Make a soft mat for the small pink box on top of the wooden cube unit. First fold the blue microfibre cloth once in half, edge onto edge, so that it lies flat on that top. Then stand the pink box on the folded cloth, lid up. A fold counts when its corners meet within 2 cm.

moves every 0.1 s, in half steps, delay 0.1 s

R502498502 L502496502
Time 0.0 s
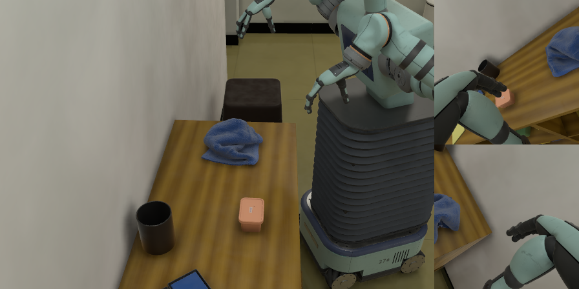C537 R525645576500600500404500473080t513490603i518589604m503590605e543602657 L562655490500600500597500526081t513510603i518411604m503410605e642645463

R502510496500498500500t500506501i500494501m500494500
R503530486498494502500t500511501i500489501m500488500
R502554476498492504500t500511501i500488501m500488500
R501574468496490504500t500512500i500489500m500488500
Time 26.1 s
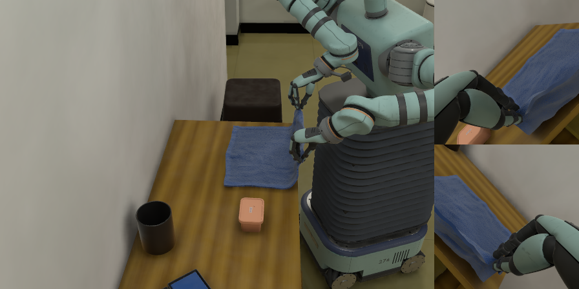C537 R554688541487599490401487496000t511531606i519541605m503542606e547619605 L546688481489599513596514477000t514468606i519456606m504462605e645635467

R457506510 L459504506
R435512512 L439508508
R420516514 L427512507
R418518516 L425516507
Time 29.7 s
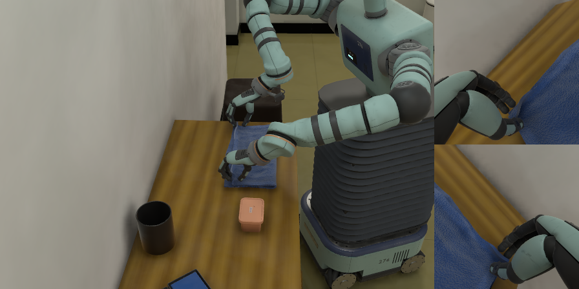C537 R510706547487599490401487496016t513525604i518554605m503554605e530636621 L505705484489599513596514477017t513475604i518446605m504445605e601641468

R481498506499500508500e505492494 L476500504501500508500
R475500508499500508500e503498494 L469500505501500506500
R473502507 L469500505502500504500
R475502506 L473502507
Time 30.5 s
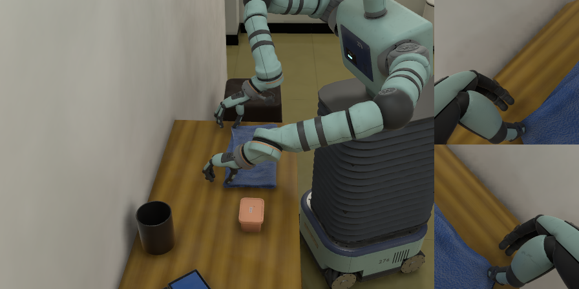C537 R501708548482598489402481496027t513519604i518559606m503559605e529636621 L495708485484598515595519477028t512481604i518441605m504440605e594647470

R500474502 L500474502
R502454504 L500452498
R519442514 L512440481
R540436524 L526436462e525480492
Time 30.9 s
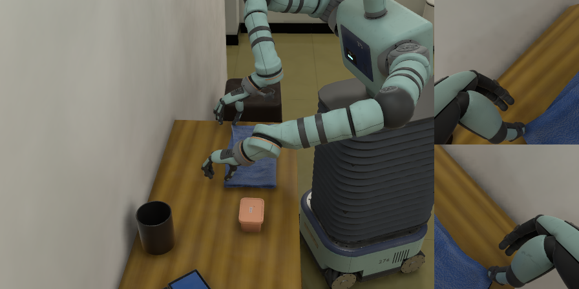C537 R501703548482598489402481496027t513519604i518559606m503559605e530633622 L494703485484598515595519477028t512481604i518441605m504440605e594645470

R555438532 L538442445e533484489
R565446535 L545454434498498500500t500503500i500496500m500497500e533490487
R573454535 L547472430495494493500t500509500i500491500m500491500
R577458538 L549486429489488487500t500514500i500486500m500486500
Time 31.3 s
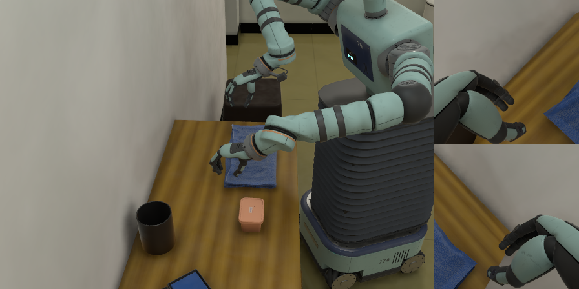C537 R512690555481598489402481496027t513519604i518559606m503559605e533621628 L502691473484598514596519478029t512482604i518440605m504440605e603640467

R576462540 L551500429486486482500t500517500i500483500m500483500
R575466538 L553506433486486482500t500516500i500484500m500484500
R563472532 L546506442487486485500i500490500m500490500
R548480525e510486503 L532504459491490489500
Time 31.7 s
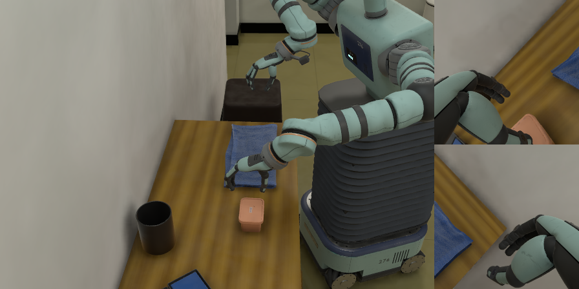C537 R529682563481598488402481496027t513519604i518559606m503559605e538611631 L513691456494600504599506486064t512498605i518422605m504422605e609638466

R527488515e504496500 L518500480495496493500
Re498504500
R502498502500500500500
hold
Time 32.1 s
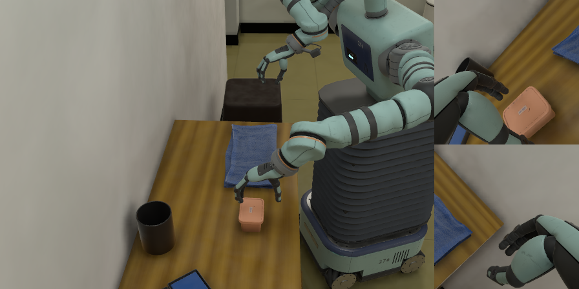C537 R535680566481598489402481496027t513519604i518559606m503559605e539609632 L518692450500600500600500490074t512504604i518417605m504418605e611638466

L502496502
hold
L498498516t500494500i500505500m500505500
L494500538
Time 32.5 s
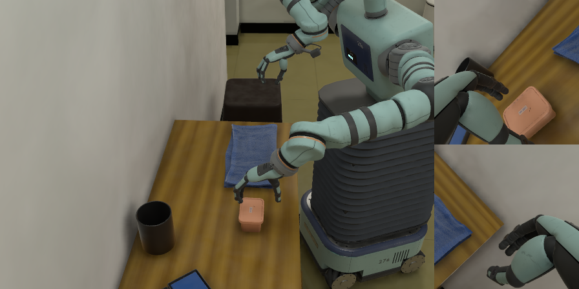C537 R535680566481598489402481496027t513519604i518559606m503559605e539609632 L518692450500600500600500490074t512504604i518417605m504418605e611638466

L490502561500502502500i500505500m500505500e491488505
L486506583500504502500t500497500m500501500
L485508595500506502500t500490500i500506500m500504500
L484510597500506502500t500499500i500501500m500501500
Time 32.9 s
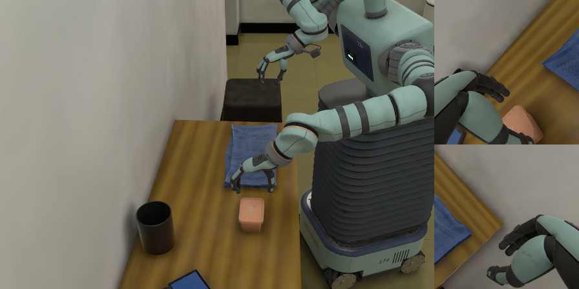C537 R535680566481598489402481496027t513519604i518559606m503559605e539609632 L515694462499600500599501489063t512498604i518423605m504423605e610636466

L485514587500504502500
L487524571502504502500
L491536547
L496546524
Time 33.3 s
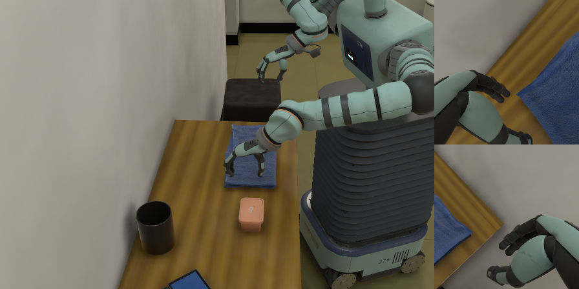C537 R535680566481598489402481496027t513519604i518559606m503559605e539609632 L511698480497600500599502485060t512496604i518424605m504424605e606635468

L497544508
L498530502
L500514502t500503500i500498500m500498500
L500502504
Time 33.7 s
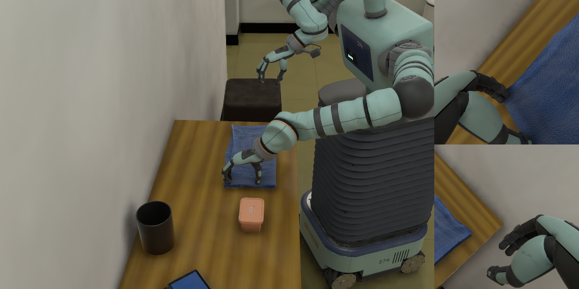C537 R535680566481598489402481496027t513519604i518559606m503559605e539609632 L510708483497600501599503485060t512497604i518424605m504424605e602638468

L498498504t500504500i500496500m500496500e488498503
L496496502t501504500e487498505
L498496502t501506500i500495500m500496500
L498498504i500497500m500497500
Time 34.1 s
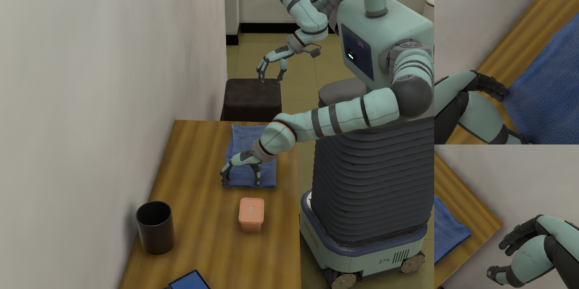C537 R535680566481598489402481496027t513519604i518559606m503559605e539608632 L509708483497600501599503485067t512501604i518421605m504421605e601638469

hold
hold
L502486502
L502466502
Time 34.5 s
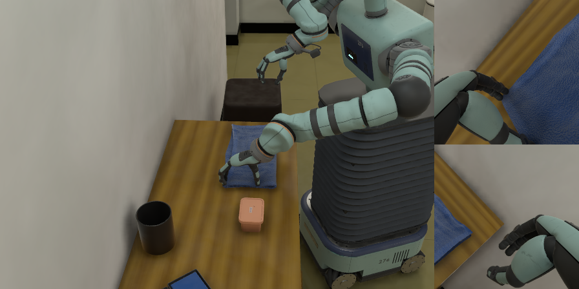C537 R535680566481598489402481496027t513519604i518559606m503559605e539608632 L509709483497600501599503485074t513505605i518418605m504418605e600638469

L504448498t500499500
L505436490
L509442475
L515462451498498498500
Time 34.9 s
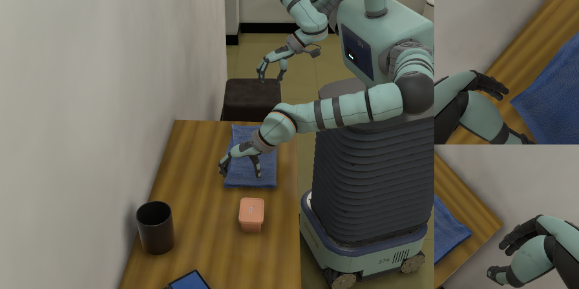C537 R535680566481598489402481496027t513519604i518559606m503559605e539608632 L509699482497600501599503485074t513504605i518418605m504418605e603635468

L519478434498496498500
L522486424500496498500
L522490422500496498500
L522490422498496498500
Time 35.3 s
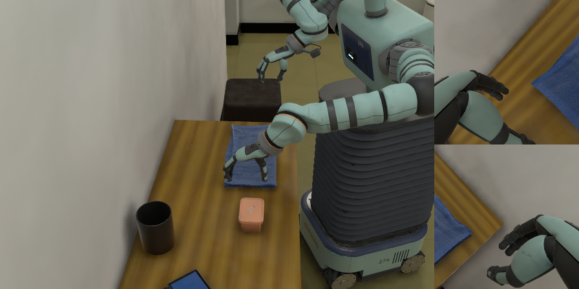C537 R535680566481598489402481496027t513519604i518559606m503559605e539608632 L513694468499600500599501487073t513504605i518418605m504418605e608636467

L521492432498496498500e500504500
L517492445
L510492465498498500500
L505494488
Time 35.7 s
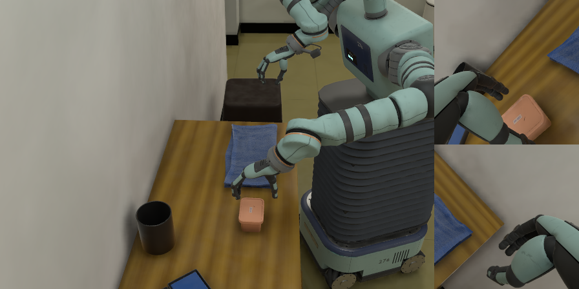C537 R535680566481598489402481496027t513519604i518559606m503559605e539609632 L517693452500600500599500489073t513504605i518418605m504418605e610637466

L504496500
hold
hold
L489514505t500499500i500501500
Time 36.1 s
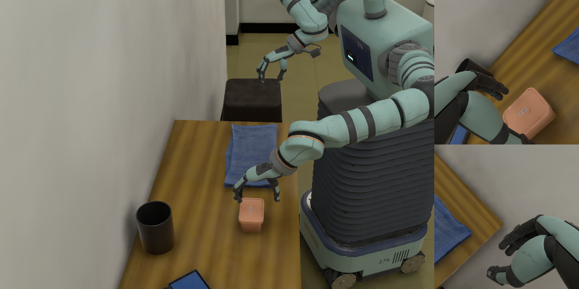C537 R535680566481598489402481496027t513519604i518559606m503559605e539609632 L518692450500600500599500490073t513504605i518418605m504418605e610637466

L479530506
L483542506
L491548505
L498540504
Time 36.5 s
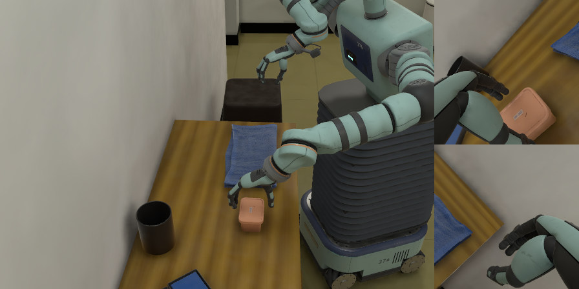C537 R535680566481598489402481496027t513519604i518559606m503559605e539609632 L514699451500600500599500490072t513503605i518419605m504418605e606640466

L502528502
L504514502
hold
hold
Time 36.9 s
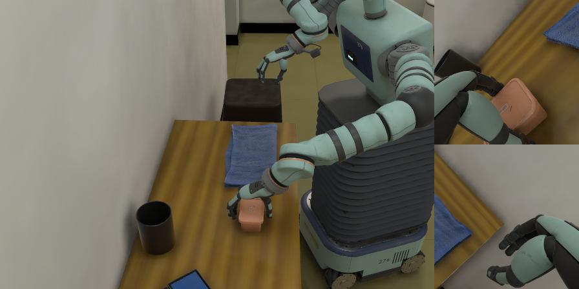C537 R535680566481598489402481496027t513519604i518559606m503559605e539609632 L514707451500600500599500490072t513503605i518419605m504418605e605643466

Lt499498500i500502500m500503500
Lt499495500i500504500m500505500
Li500504500m500505500
Lt500496500i500504500m500505500
Lt500496500i500504500m500505500
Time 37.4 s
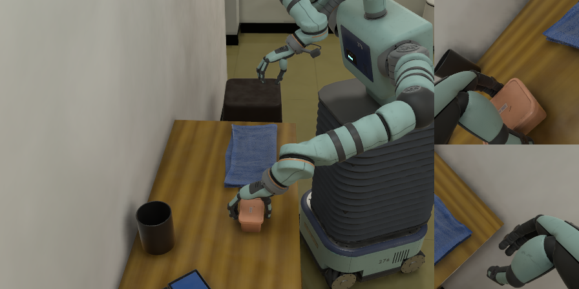C537 R535680566481598489402481496027t513519604i518559606m503559605e539609632 L514707451500600500599500490063t512498605i518423605m504422605e605643466

Lt500496500i500504500m500505500
Lt500496500i500504500m500505500
Lt500496500i500504500m500505500
Lt500496500i500504500m500505500
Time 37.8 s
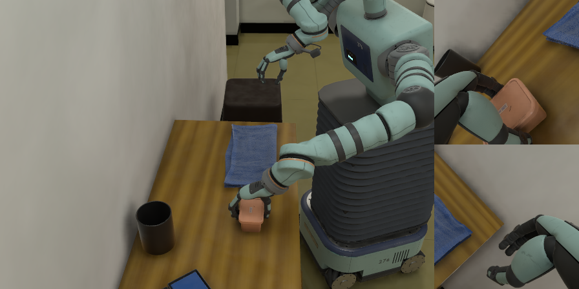C537 R535680566481598489402481496027t513519604i518559606m503559605e539609632 L514707451500600500599500490054t513494605i518427605m504428605e605643466

Lt500496500i500505500m500505500
Lt500496500i500505500m500505500
Lt500501500i500505500m500499500
Lt500498500i500501500m500501500
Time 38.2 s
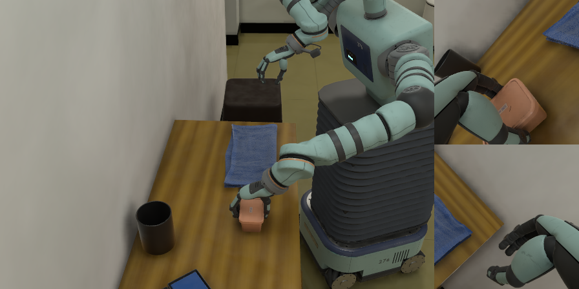C537 R535680566481598489402481496027t513519604i518559606m503559605e539609632 L514707451500600500599500490047t513492605i518432605m504433605e605643466

Lt500492500i500503500m500502500
Lt501486499i500506499m500505499
Lt501485498i500508499
Lt501486498i500510499m500507499
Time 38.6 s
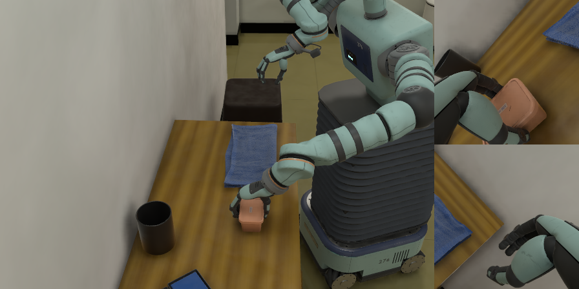C537 R535680566481598489402481496027t513519604i518559606m503559605e539609632 L514707451500600500599500490044t513490605i518433605m504432605e605643466

hold
hold
L502472504
L501448506
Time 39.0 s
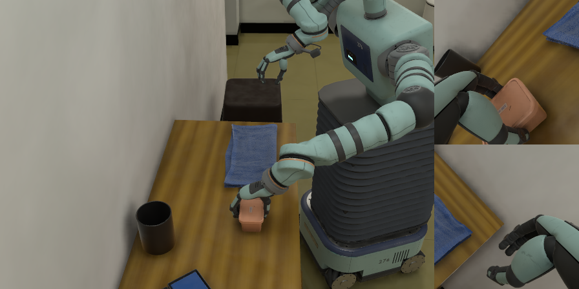C537 R535680566481598489402481496027t513519604i518559606m503559605e539609632 L514706451500600500599500490044t513490604i518433605m504433605e605643466

L504440520
L504442539502500500500e507468507
L506462565e512470505
L509484587
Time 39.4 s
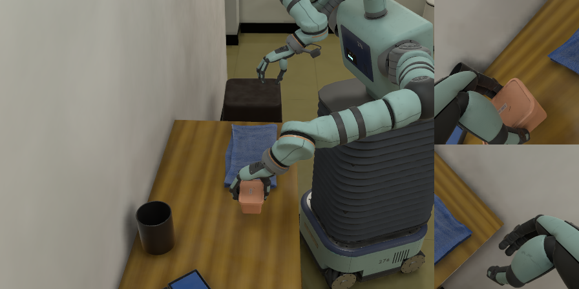C537 R535680566481598489402481496027t513519604i518559606m503559605e539609632 L514694457500600500599500490044t513490604i518433605m504433605e607638467

L508496597
L508496599
L508496599
L508496599
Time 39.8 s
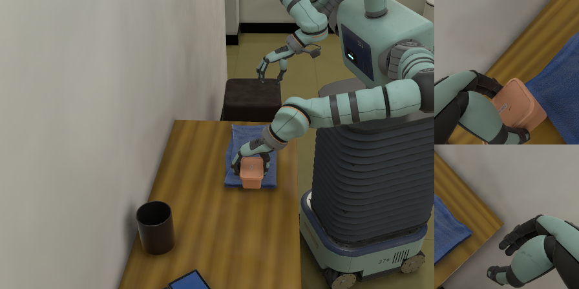C537 R535680566481598489402481496027t513519604i518559606m503559605e539609632 L516694478500600500599500490044t513490604i518433605m504433605e610633467

L510496598
L510496598e477480514
L508496599
L508498597
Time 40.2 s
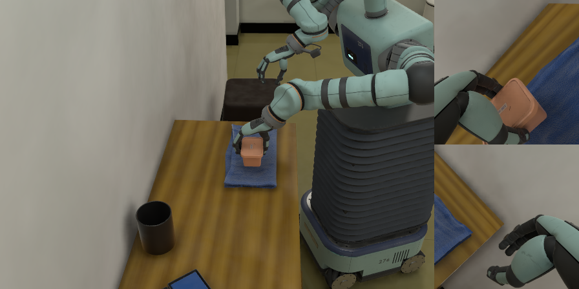C537 R535680566481598489402481496027t513519604i518559606m503559605e539609632 L517694499500600500599500490044t513490604i518433605m504433605e607630469

L508510579
L506522559
L505534533
L503540510
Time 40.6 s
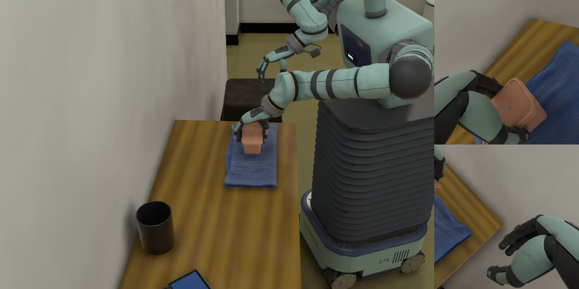C537 R535680566481598489402481496027t513519604i518559606m503559605e539609632 L518698515500600500599500490044t513490604i518433605m504433605e600628472

L502530502
L502516502
L502504502
hold
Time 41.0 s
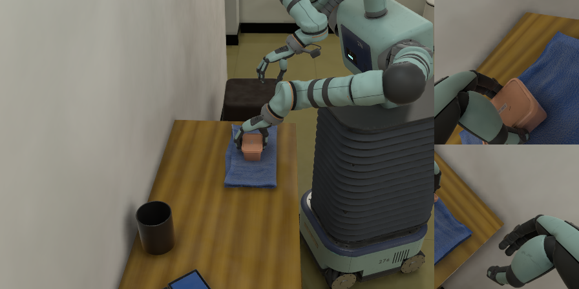C537 R535680566481598489402481496027t513519604i518559606m503559605e539609632 L518704515500600500599500490044t513490604i518433605m504433605e597631472

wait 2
Lt500493500i500504500m500503500
Lt499500500i500501500m500501500
Lt500501500i500499500m500499500
Lt500501500i500498500m500498500
Lt500501500i500498500m500497500
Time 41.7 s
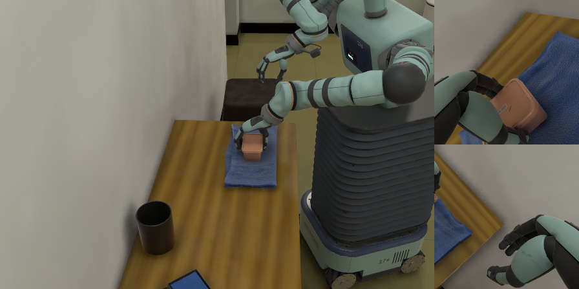C537 R535680566481598489402481496027t513519604i518559606m503559605e539609632 L518704515500600501599500490046t512491604i518432605m504433606e597631472

Lt500502500i500497500m500497500
Lt500509500i500491500m500491500
Li500491500m500491500
Lt500506500
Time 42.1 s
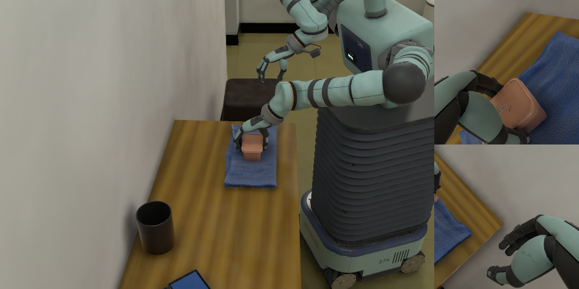C537 R535680566481598489402481496027t513519604i518559606m503559605e539609632 L518704515500600501599500490053t512494604i518428606m504428606e597631472

hold
L502488502t500504500i500496500m500495499
L502474502t500506500i500494500m500494499
L502458502
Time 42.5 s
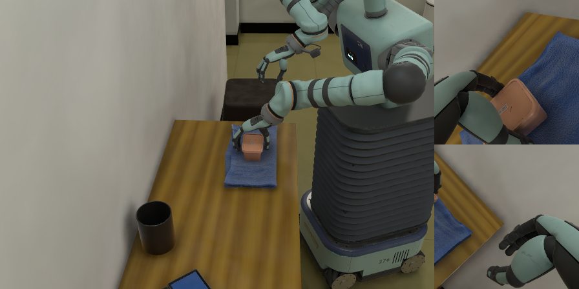C537 R535680566481598489402481496027t513519604i518559606m503559605e539609632 L518703515500600501599500490067t512501604i518421606m504421606e598631472

L504444500m500497500
L515436493
L532434483
L547434471
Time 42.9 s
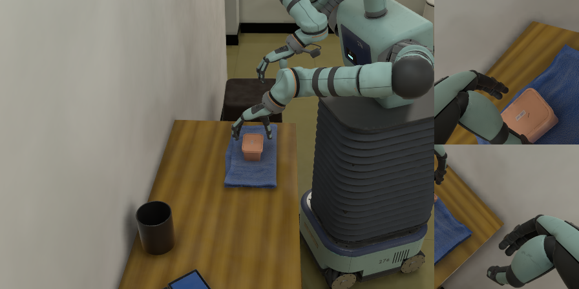C537 R535680566481598489402481496027t513519604i518559606m503559605e539609632 L519693514500600501599500490078t512506604i518416605m503415605e602627472

L558434460
L556440459
L547454469
L530470481
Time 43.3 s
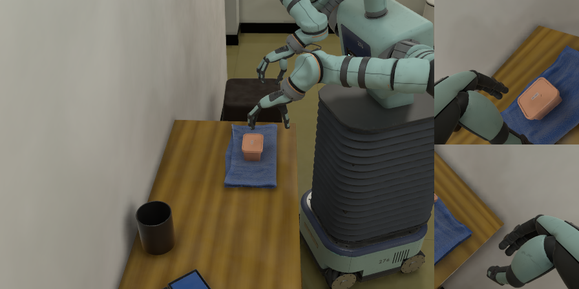C537 R535680566481598489402481496027t513519604i518559606m503559605e539609632 L531679506499600501599501490078t512506604i518416605m503415605e619627468

L513484495
hold
hold
hold
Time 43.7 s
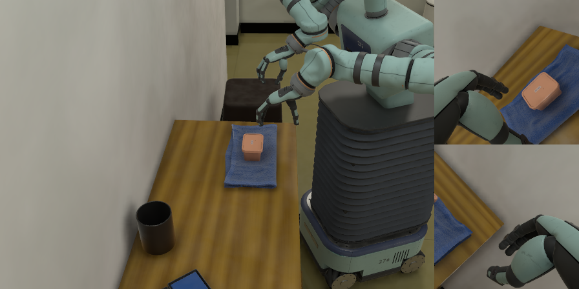C537 R535680566481598489402481496027t513519604i518559606m503559605e539609632 L534675503500600501599500490078t512506604i518416605m503415605e624627467

hold
hold
L502498502
hold
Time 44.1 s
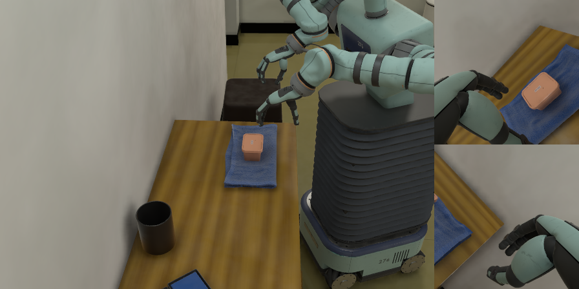C537 R535680566481598489402481496027t513519604i518559606m503559605e539609632 L535675503500600501599500490078t512506604i518416605m503415605e624627467

hold
L502496502
hold
hold
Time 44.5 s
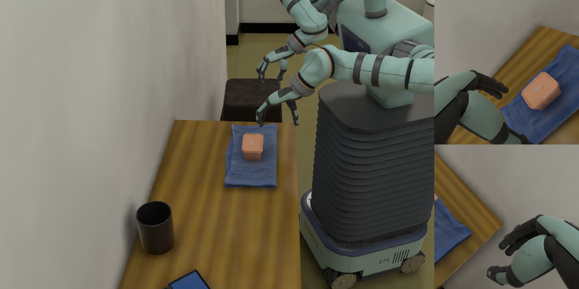C537 R535680566481598489402481496027t513519604i518559606m503559605e539609632 L535676503500600501599500490078t512506604i518416605m503415605e624628467

hold
hold
hold
hold
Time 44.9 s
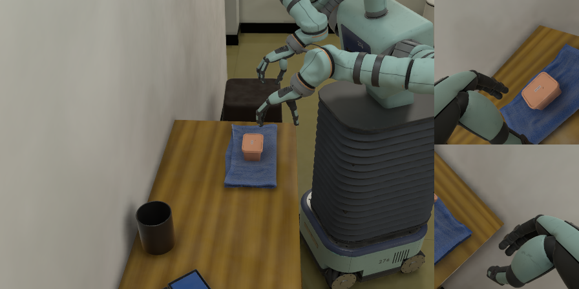C537 R535680566481598489402481496027t513519604i518559606m503559605e539609632 L535676503500600501599500490078t512506604i518416605m503415605e624628467

done
